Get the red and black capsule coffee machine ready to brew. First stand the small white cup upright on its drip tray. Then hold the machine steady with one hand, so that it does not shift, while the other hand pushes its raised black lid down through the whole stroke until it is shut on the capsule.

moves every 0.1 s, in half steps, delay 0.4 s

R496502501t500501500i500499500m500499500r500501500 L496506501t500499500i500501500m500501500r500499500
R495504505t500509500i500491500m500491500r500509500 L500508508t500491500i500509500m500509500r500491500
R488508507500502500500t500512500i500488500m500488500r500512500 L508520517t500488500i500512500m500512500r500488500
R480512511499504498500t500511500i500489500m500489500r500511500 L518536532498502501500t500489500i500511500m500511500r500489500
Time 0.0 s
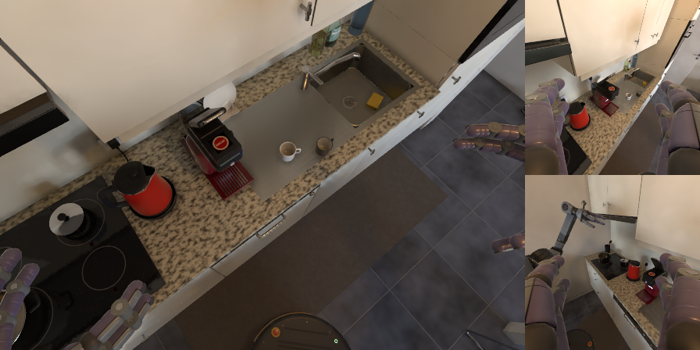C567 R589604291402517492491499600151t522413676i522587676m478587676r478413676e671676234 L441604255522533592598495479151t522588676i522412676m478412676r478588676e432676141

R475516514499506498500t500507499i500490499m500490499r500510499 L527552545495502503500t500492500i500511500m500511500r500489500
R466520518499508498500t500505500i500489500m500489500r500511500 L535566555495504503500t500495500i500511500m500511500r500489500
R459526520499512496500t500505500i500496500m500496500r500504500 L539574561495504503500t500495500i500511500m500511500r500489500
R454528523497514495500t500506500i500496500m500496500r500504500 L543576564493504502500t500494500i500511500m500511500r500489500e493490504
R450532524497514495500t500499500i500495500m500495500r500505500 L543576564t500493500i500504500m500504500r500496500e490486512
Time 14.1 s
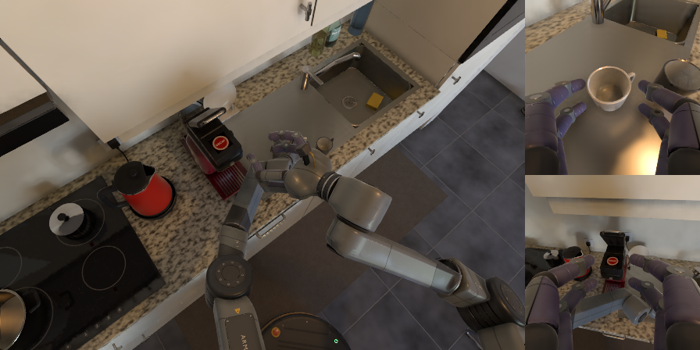C567 R504657331433544560567499575055t522463676i522537676m478537676r478463676e627680250 L535763397527562574594500466082t522549677i522448676m478444676r478556676e478681259

Lt500491500i500505501
Lt500491500i500506500
Lt500492500i500507500
Lt500491500i500507500
Lt500490499
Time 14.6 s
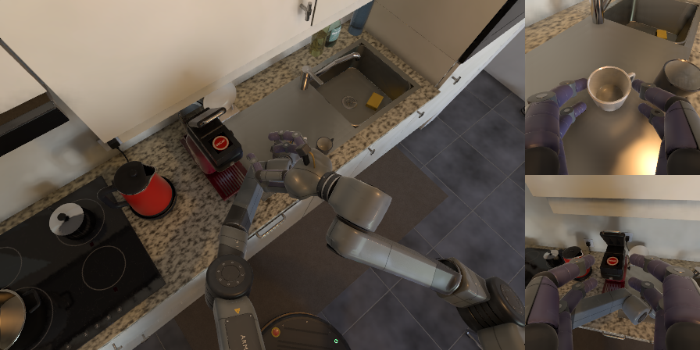C567 R504657331433544560567499575055t522463676i522537676m478537676r478463676e627680250 L535763397527562574594500466066t522538679i522453679m478444676r478556676e478681259

L495508509i500508500
L496498507501500498500t500493499i500510499
L496488505
L495474505
L494468500500498500500
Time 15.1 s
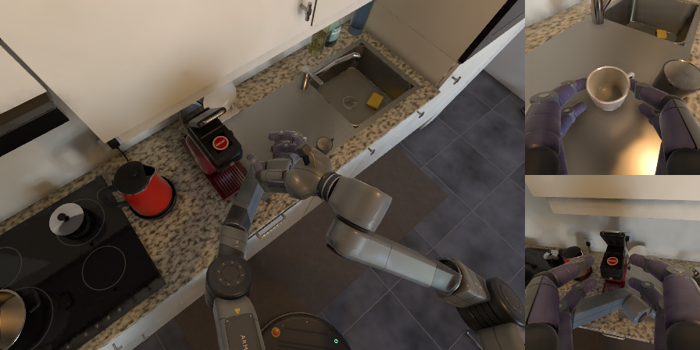C567 R504657331433544560567499575055t522463676i522537676m478537676r478463676e627680250 L535763397527562574594500466061t522531680i522452679m478444676r478556676e478681259

L491470502
R498502501 L493480504
L496494505
hold
L498506508499502498500
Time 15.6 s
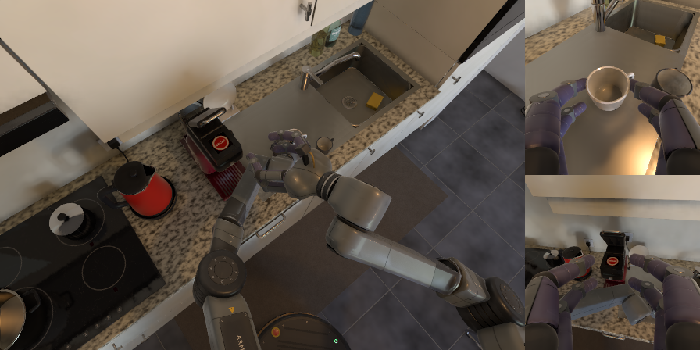C567 R504657332433544560567499575055t522463676i522537676m478537676r478463676e627680250 L535756396526561575594500467061t522532680i522452679m478444676r478556676e473673260

hold
hold
hold
hold
hold
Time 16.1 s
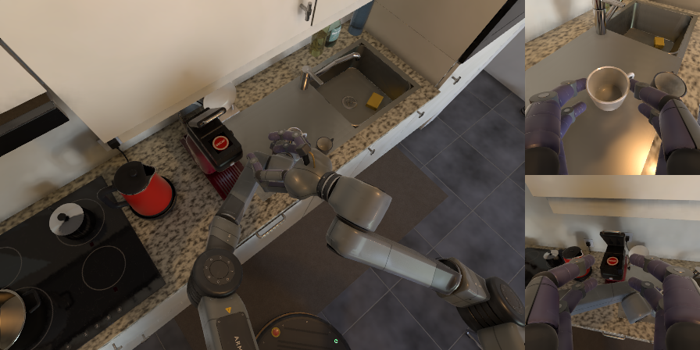C567 R504657332433544560567499575055t522463676i522537676m478537676r478463676e627680250 L534754396526561575594500467061t522532680i522452679m478444676r478556676e471669260

hold
L498506508
hold
hold
hold
Rt500508500i500492500m500492500r500508500 L494506500500496500500
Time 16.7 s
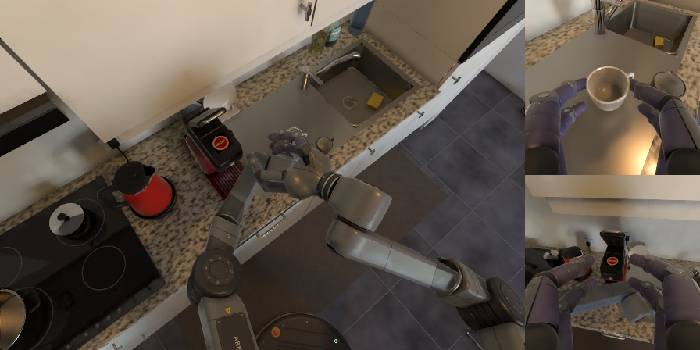C567 R504657332433544560567499575055t522463676i522537676m478537676r478463676e627680250 L534753396526561575594500467061t522532680i522452679m478444676r478556676e471669260

Rt500512500i500488500m500488500r500512500 L485504494500490500500
Rt500512500i500488500m500488500r500512500 L477500492500490500500
Rt500512500i500488500m500488500r500512500 L477500485498490499500
Rt500501500i500498500m500498500r500502500 L476500481496488499500
Rt500505499i500492498m500492498r500508498 L478498483498486499500
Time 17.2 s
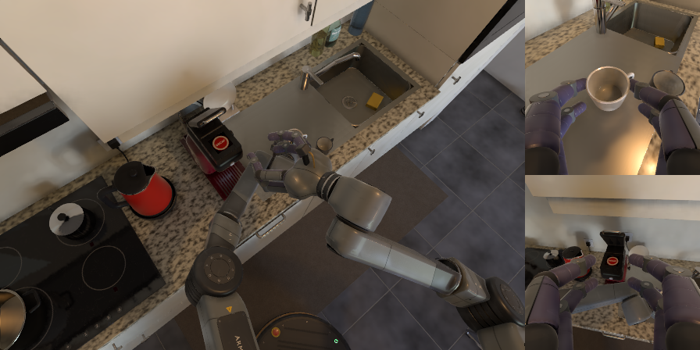C567 R504657332433544560567499575047t522467676i522533676m478533676r478467676e627680250 L534754394525561576595500469061t522532680i522452679m478444676r478556676e471667261

Rt500504500i500495500m500495500r500505500 L473500476498482501500
Rt500504500 L463500461498472501500
Rt500500501i500500501m500500501r500501500 L454498450500466500500e476488489
Rt500506498i500492497m500492497r500508497 L453496445500464500500e485480494
Rt500501499i500497499m500497499r500502499 L453496445499462502500
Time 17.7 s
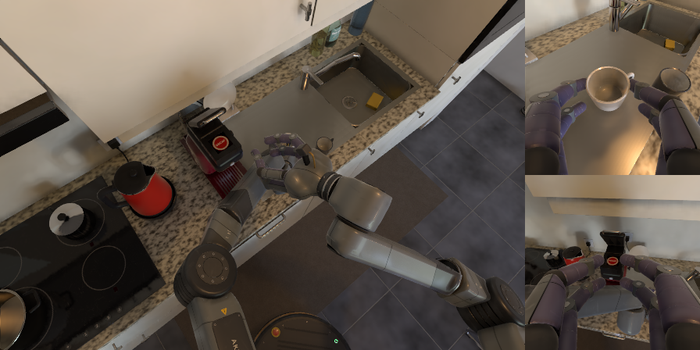C567 R504657331433544560567499575019t522481675i522519675m478519675r478481675e627680250 L528753387515561578598499482061t522532680i522452679m478444676r478557676e466657260

Rt500505498i500493497m500493497r500507498 L453498445499462502500
Rt500498502i500503502m500503502r500497502 L453500445498462499500
Rt500501500i500499500m500499500r500500501 L451502445498462499500
Rt500498501i500504502m500504502r500496502 L451502445498464501500
L451502445498464501500
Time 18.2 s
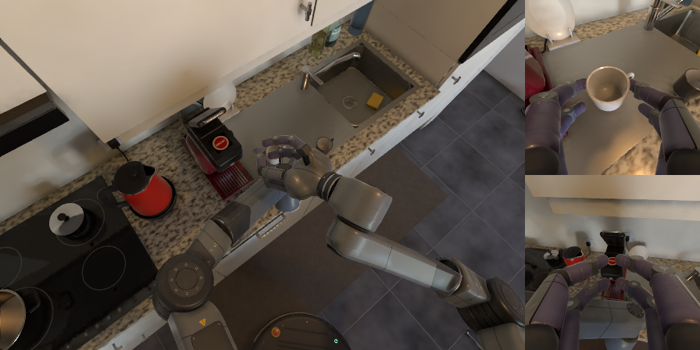C567 R504657331433544560567499575010t522485675i522514674m478514674r478486674e627680250 L516751374491561579599499512061t522532680i522452679m478444676r478557676e457655256

L451502445498462501500e514498510
L451502445498462501500e517494513
L447504452498464501500
L439510465498466501500
L437518487498472501500
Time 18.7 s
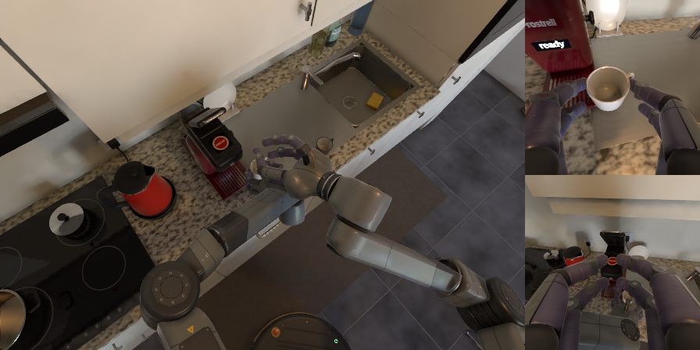C567 R504657331433544560567499575013t522484676i522516676m478516676r478484676e627680250 L501750357463561569587498548060t522532680i522452679m478444676r478557676e451655252

L439528518498484501500
L446534537
L455534542500498500500
L466532534
L480528519
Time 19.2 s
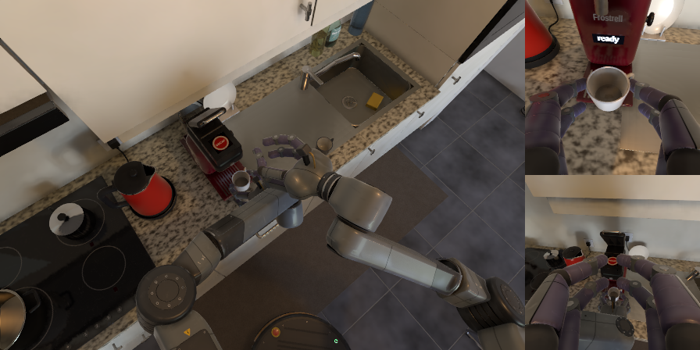C567 R504657331433544560567499575013t522484676i522516676m478516676r478484676e627680250 L485752351445562557572500570060t522532680i522452679m478444676r478557676e451657251

L492520508
L498512501
hold
hold
hold
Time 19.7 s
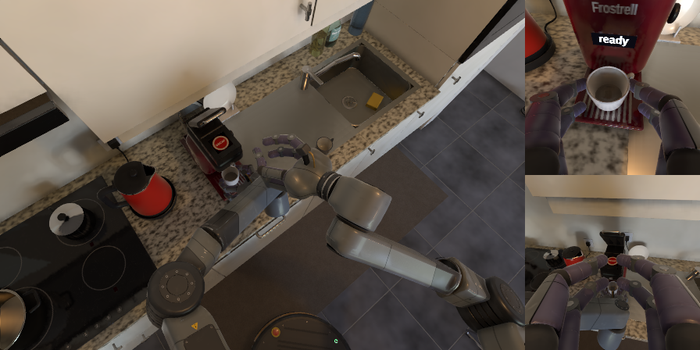C567 R504657332433544560567499575013t522484676i522516676m478516676r478484676e627680250 L477759358445562556571500570060t522532680i522452679m478444676r478557676e453660252

hold
hold
L498504501
L498506501
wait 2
L499504502t500495499i500508499
Lt500498500i500503500
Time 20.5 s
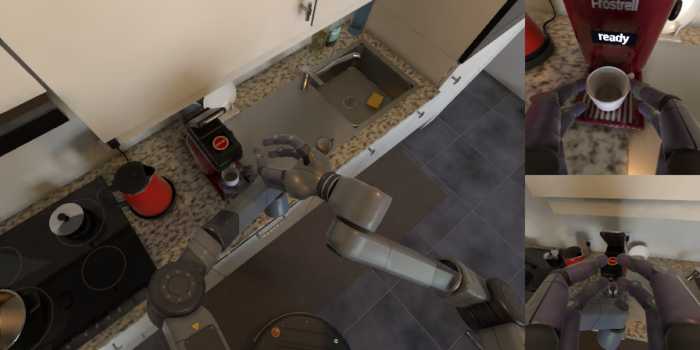C567 R504657331433544560567499575013t522484676i522516676m478516676r478484676e627680250 L477760358445562556571500570060t522532680i522452679m478444676r478557676e453661252

L499502502t500501500i500499500
L500500500t500502500i500498500m500498500r500502500
L504494495t500503499i500497500m500496500r500504500
L512486487t500504499i500496500m500495500r500505500
L521476475t500513497i500489498m500489500r500511500
L527466468501500502500t500525497i500482498m500482500r500518500
L529456469507500506500t500529497i500476498m500476500r500524500
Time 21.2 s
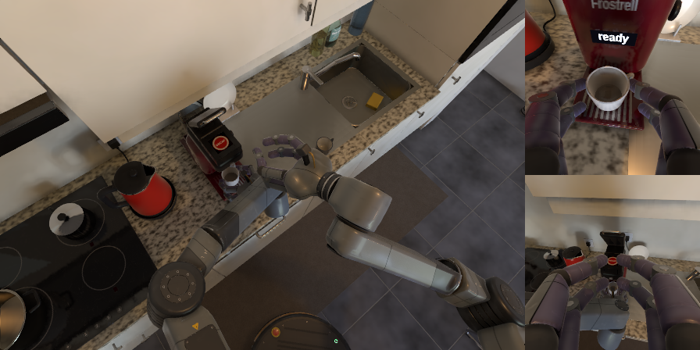C567 R504657331433544560567499575013t522484676i522516676m478516676r478484676e627680250 L477759357445562556571500570065t522534680i522450679m478443676r478557676e453660252

L524450471511498511500t500528498i500475498m500482500r500518500
L514450481515498514500t500518499i500481498m500489499r500510499e525476521
L507454491518500517500t500512500m500497500r500503500e530478525
L501456496517500519500t500507500i500498500e531490523
L499458498517498519500t500502500i500503500e531492523
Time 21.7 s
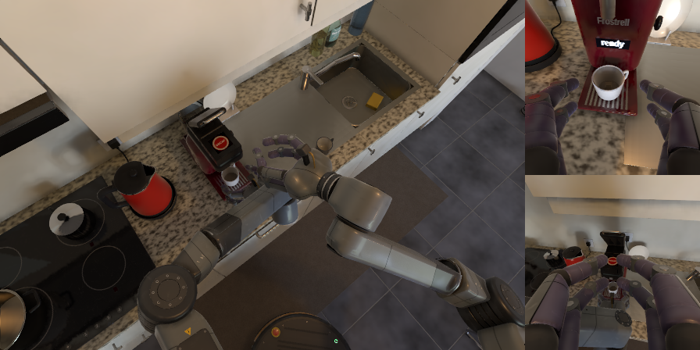C567 R504657331433544560567499575013t522484676i522516676m478516676r478484676e627680250 L484749350444558559572499570116t522563677i522427678m478418676r478582676e450656250

L499460496519498520500i500505500e541478532
L499460496519498520500t500499500i500506500e550470537
L499456498519500520500i500505500m500503500r500497500e551466535
L496458501520500518500m500505500r500495500e553464533
L490462506518498517500m500506500r500494500e550476530
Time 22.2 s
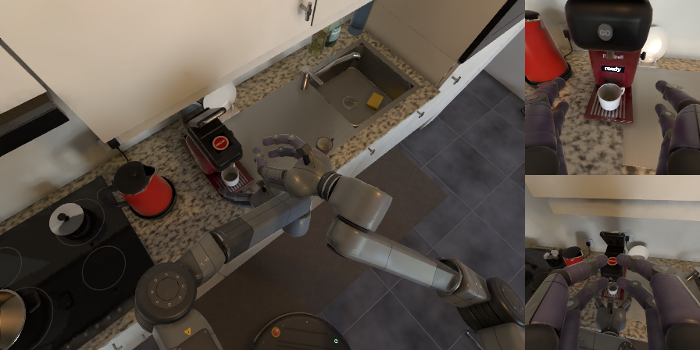C567 R504657331433544560567499575013t522484676i522516676m478516676r478484676e627680250 L486735347435538566572499570144t522579676i522416676m478412676r478588676e452651253

L481462517516498517500m500506500r500494500e548476528
L470472527511498513500e542472522
L466480534508500508500e534478518
L463488537e527482514
L465496536501500502500e525488513
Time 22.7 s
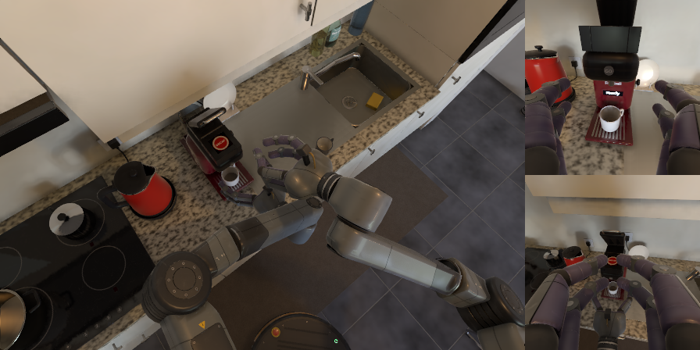C567 R505657331433544560567499575013t522484676i522516676m478516676r478484676e627680250 L485721347431514571572500570137t522579676i522422676m478419676r478582676e458643257

L466500534e523494513
L468500533e520490510
L471502529
L477502523
L487504511
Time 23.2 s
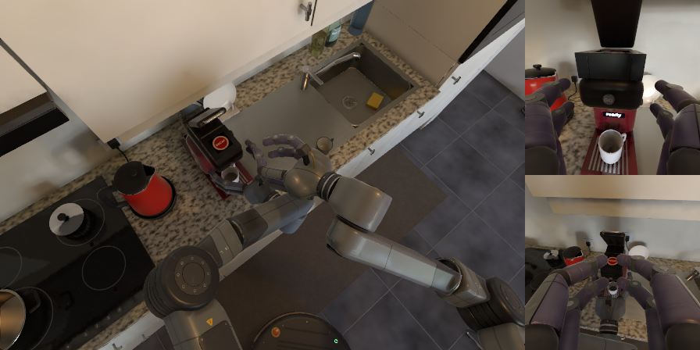C567 R504657331433544560567499575013t522484676i522516676m478516676r478484676e627680250 L476716356430505571571500570137t522579676i522422676m478422676r478578676e460640258

L495502505
hold
hold
Re548504492
Re553494496
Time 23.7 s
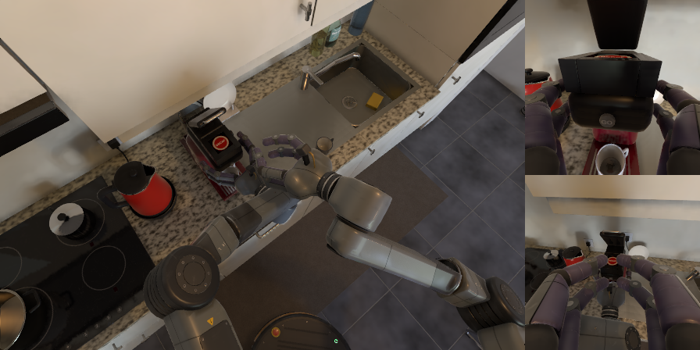C567 R504657331433544560567499575013t522484676i522516676m478516676r478484676e627680250 L470716362430505571571501570137t522579676i522422676m478422676r478578676e460640258

Re561484498
Re563480499 L498504501
R495502503e561478498 Lt500498500i500503500m500503500r500497500
R488502513501498502500e549490495 Lt500497500i500504500m500504500r500496500
R476500527502494507500 Lt500497500i500504500
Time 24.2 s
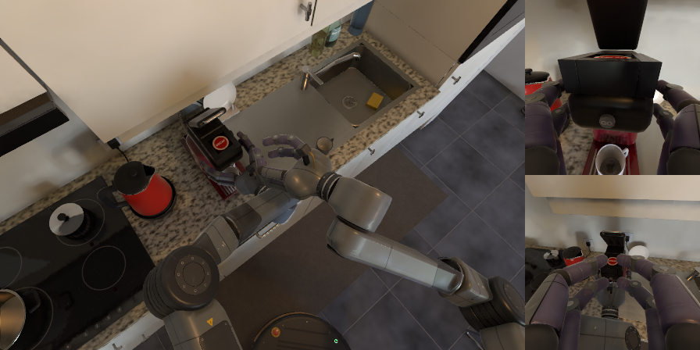C567 R504657331433544560567499575013t522484676i522516676m478516676r478484676e628678250 L470716362430506571572500570137t522579676i522422676m478422676r478578676e460640258

R465500538506492510500 Lt500497500i500504500m500504500r500497500
R458496547509492513500 Lt500497500i500504500r500497500
R455496550509492513500 Lt500497500i500504500m500504500r500497500
R456496552509490513500 Lt500497500i500504500m500504500r500496500
R457494550511490513500 Lt500497500i500504500
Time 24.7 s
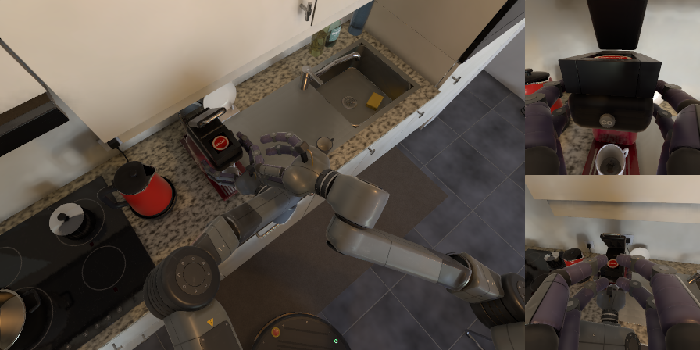C567 R501656335430541559565500576013t522484676i522516676m478516676r478484676e628673252 L471716362430506571572500570130t522575676i522426676m478426676r478574676e460640258

R457494550511492513500e508496500 Lt500497500i500504500m500504500r500496500
R455496550509492513500 Lt500497500i500504500m500504500r500496500
R455498550509492513500 Lt500497500i500504500m500504500
R452500547509494513500 Lt500497500i500504500m500504500r500496500
R450502544508496510500e496478505 Lt500497500i500499500m500504500r500496500
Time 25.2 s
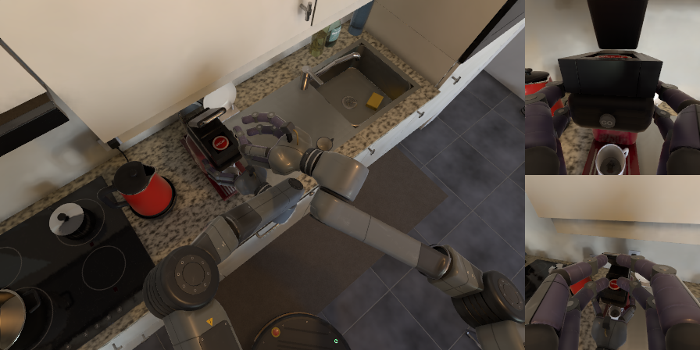C567 R489654347421527555557501582013t522484676i522516676m478516676r478484676e617671253 L470716362430506571572500570119t522570676i522432676m478431676r478570676e460640258

R447504543506498510500e493472504 Lt500497500i500499500m500504500r500496500
R447508541504500507500 Lt500496500m500499500r500501500
R453516535 Lt500496500
R463520527500502500500 Li500508500m500508500r500492500
R482530512497502495500 Lt500487500i500522500m500524500r500477500
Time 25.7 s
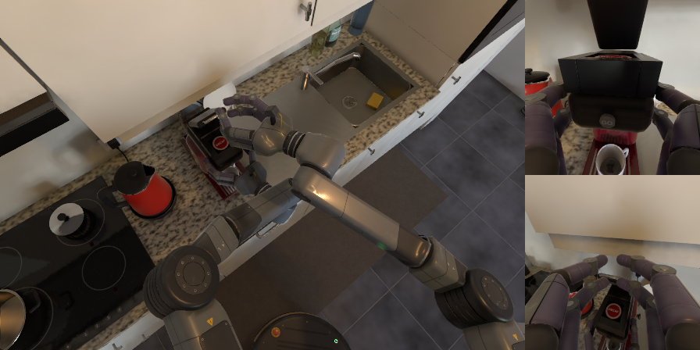C567 R477652359416514552552500585013t522484676i522516676m478516676r478484676e603662253 L470716362430506571572500570112t522566676i522434676m478436676r478565676e460640258

R498536499492500490500 Lt500477499i500536498m500538497r500464498
R508540494490500485500 Lt500474499i500537498m500539497r500462497
R507540491490500485500 Lm500537497
R502540492490500485500r500499500 Lr500462497
R497538495490498483500
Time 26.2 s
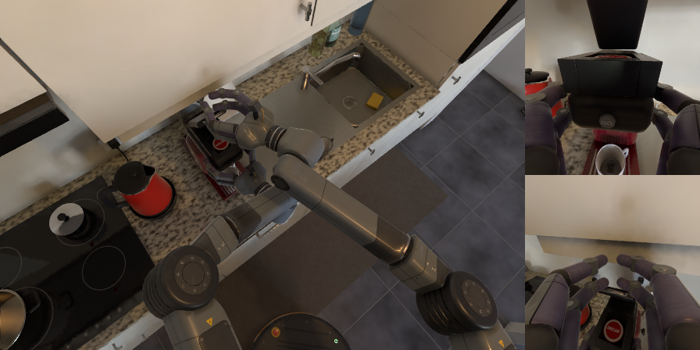C567 R470657363416514552553500585013t522484676i522516676m478516676r478484676e594660251 L470716362430506572572500570107t522564676i522437676m478438676r478564676e460640258

R498538499490498483500e552494514
R498538501488500484500e548492513
R496540505488500484500
R492540506490500485500
R490544508492500485500
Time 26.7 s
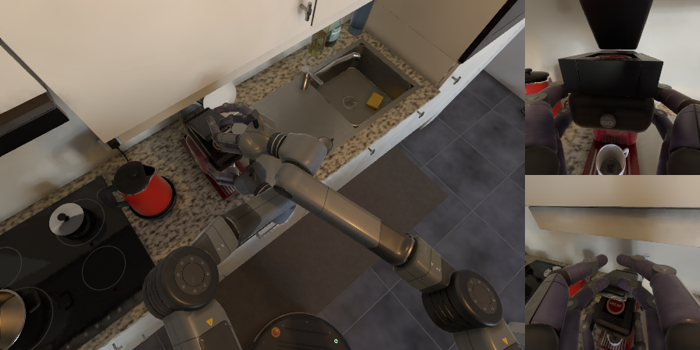C567 R472666359419529550553500585013t522484676i522516676m478516676r478483676e597660252 L470716362430505572572500570106t522563676i522438676m478438676r478564676e460640257

R491544510493500488500
R491542510494500490500
R492538512496500493500
R492534512497500495500
R492528512
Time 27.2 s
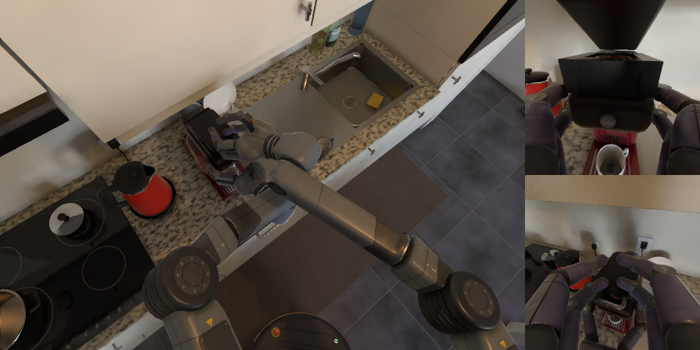C567 R473677358424545547553501585013t522484676i522516676m478516676r478483676e592657251 L470716362430505572572500570106t522563676i522438676m478438676r478564676e460640257

R491518510499500498500
hold
hold
R495504509t500495500i500505500m500505500r500495500 Lt500481500i500527499m500528499r500471499
R500494506t500487500i500513500m500515500r500485500 Lt500494500i500509500m500510500r500490500
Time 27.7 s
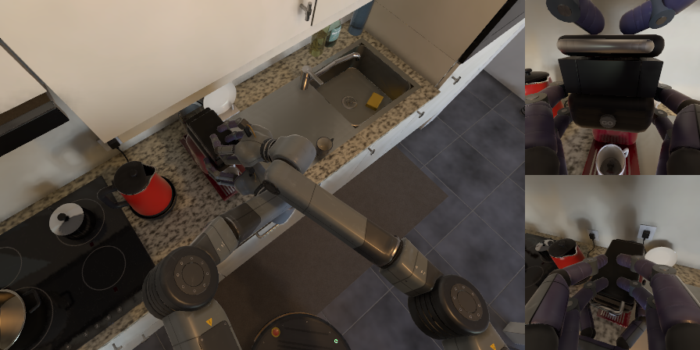C567 R473686358427550546553500585013t522484676i522516676m478516676r478483676e588658249 L470716362430505572572500570106t522563676i522438676m478438676r478564676e460640258

R508476502t500479500i500521500m500526500r500477500e591500529 Lt500501500i500499500m500499500r500501500
R516460494t500481500i500520500r500480500e605496533 Lt500502500i500498500m500498500r500502500
R530458481m500512500r500489500e628498531 Lt500503500i500497500m500497500r500503500
R543460472m500503500 L500504500t500504500i500497500m500497500r500504500
R555468467m500499500 L509504490t500512500i500488500m500488500r500512500
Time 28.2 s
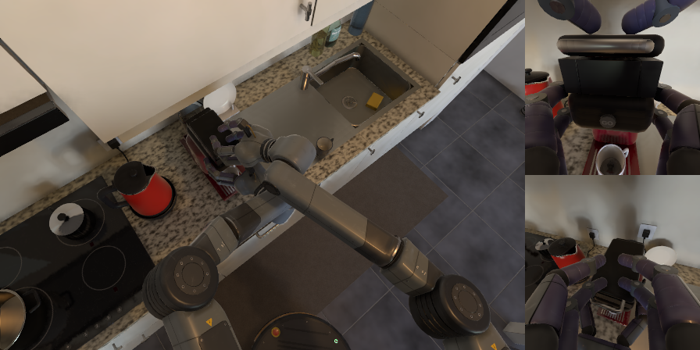C567 R474685357427551545553500585030t522475676i522524676m478525676r478475676e591657250 L470716362430506572572500570108t522564676i522437676m478437676r478564676e460640258

R560478465 L523504475t500515500i500481500m500481500r500519500
R558480464 L541502457t500519500i500482500m500482500r500517500
R556480464 L555502443t500510500m500489500
R548482468498498499500e615504490 L565502431t500503500m500496500
R540486476e601498488 L569504424t500501500
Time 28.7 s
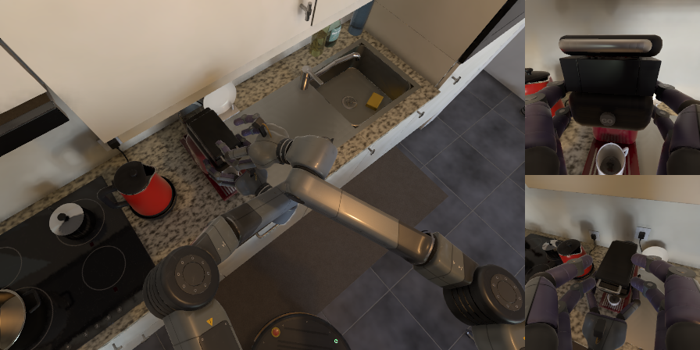C567 R486674350428551546553500585062t522459676i522541676m478541676r478460676e615658255 L472716360430506571572500570127t522574676i522427676m478428676r478574676e460639258

R527490485 L566504427t500501500e553492525
R515496490 L559504437e574486533
R503500497 L542504453e574484531
L527504470e566486524
L511504484e551492518
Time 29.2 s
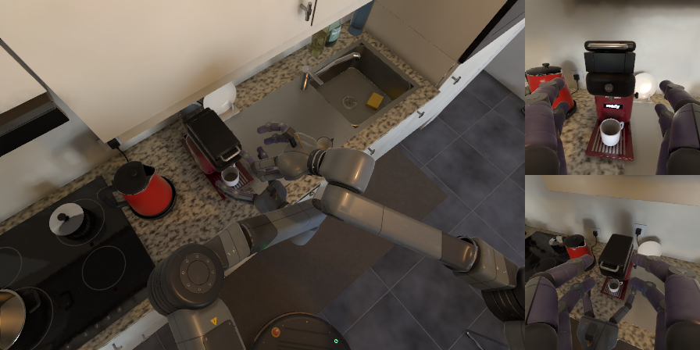C567 R500668341427551546553500585062t522459676i522541676m478541676r478460676e630658255 L488716344431506572572500569151t522587676i522413676m478413676r478588676e463638259

R495502503
hold
hold
hold
hold
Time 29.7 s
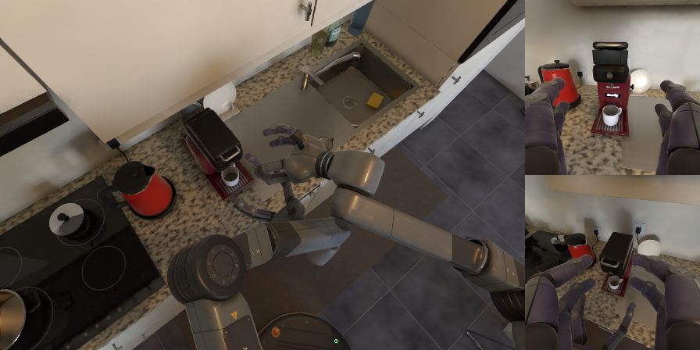C567 R503667340427552545553500585062t522459676i522541676m478541676r478460676e633658255 L499716332430506572572501570151t522588676i522413676m478413676r478588676e472634263

R496504505
R496504505 L497502503
hold
hold
hold
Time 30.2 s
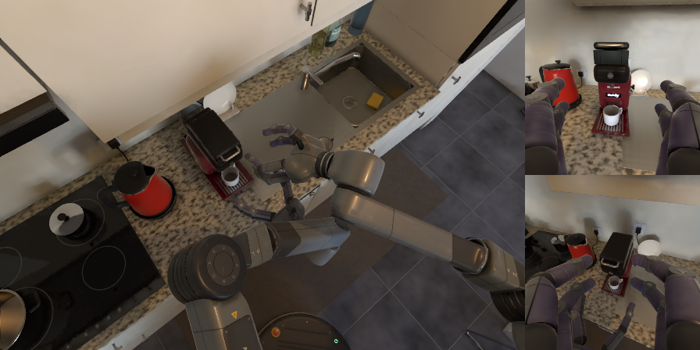C567 R503667339427552545553500585062t522459676i522541676m478541676r478460676e633658255 L499716332430506571572500570151t522588676i522413676m478413676r478588676e472635263

hold
hold
hold
hold
hold
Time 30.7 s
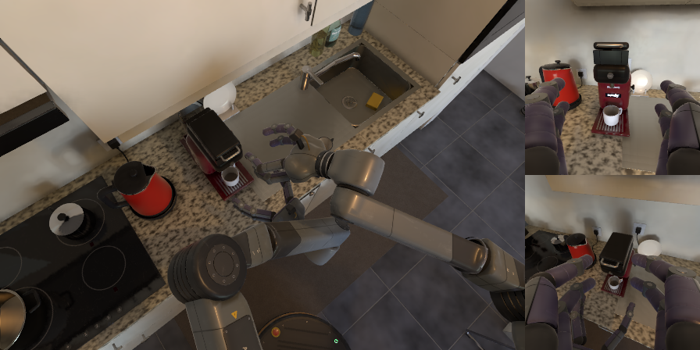C567 R503667340427552545553500585062t522459676i522541676m478541676r478460676e633658255 L499716332430506571572500570151t522588676i522413676m478413676r478588676e472635263

hold
hold
hold
hold
hold
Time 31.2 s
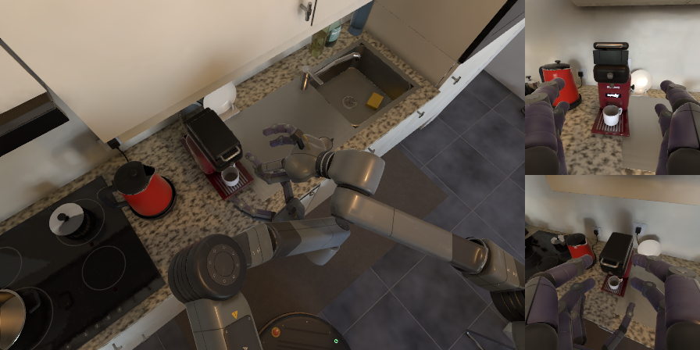C567 R503667340427552545553500585062t522459676i522541676m478541676r478460676e633658255 L499716332430506571572500570151t522588676i522413676m478413676r478588676e472635263

done
